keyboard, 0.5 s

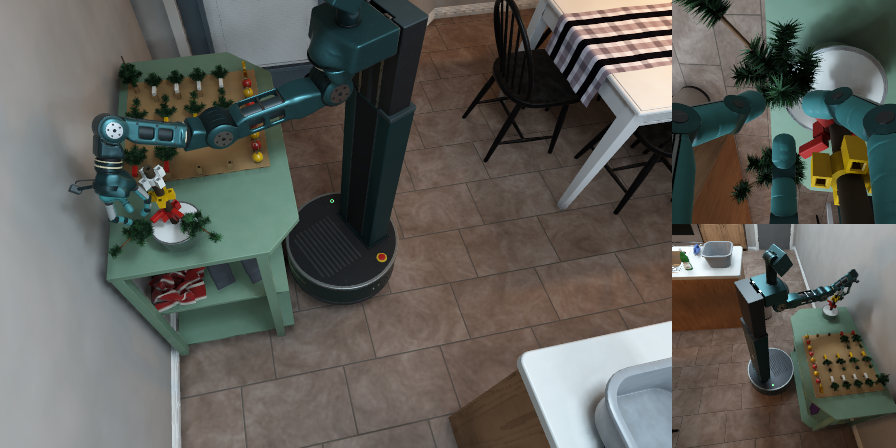R -515 997 652, 7 99 -9, 31 7 95, 31, tips 0 -24 153, 21 12 153, -20 12 152. Base. Camera 2048, 2 85 53, 100 -2 0

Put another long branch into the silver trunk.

> a3 r1 e2 thumb 0 -2 0 index 1 1 -1 middle -1 1 0
